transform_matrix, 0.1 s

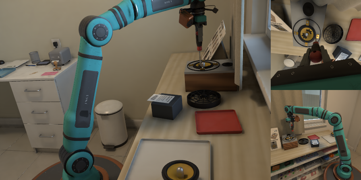R 592 541 291, 0 0 -100, 40 -92 0, 31. Camera 740 -870 641, -33 86 -39, 94 30 -13
matrix: 0.915 0.403 0.003 0.592 0.403 -0.915 0.000 0.541 0.003 0.001 -1.000 0.291; gripper: 0.031

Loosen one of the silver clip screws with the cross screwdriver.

matrix: 0.989 0.151 0.001 0.581 0.151 -0.989 -0.002 0.545 0.001 0.002 -1.000 0.305; gripper: 0.022
